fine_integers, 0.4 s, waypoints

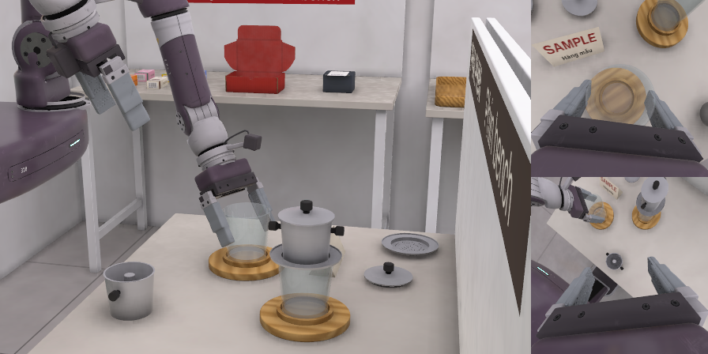R 310 -119 329, 27 34 -90, 73 -69 -5, 94. L 429 140 68, 46 -30 -83, -55 -84 0, 94. Base. Camera 684 -1040 521, -18 94 -28, 98 19 0
30991,-11909,32869,-26387,-11217,-5719,9400,42924,13956,6766,27439,-8149,8279,9400,0,0,0

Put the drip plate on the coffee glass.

30982,-11914,32871,-26392,-11225,-5734,9400,39838,16229,11973,27442,-8144,8285,9400,-20,-11,0
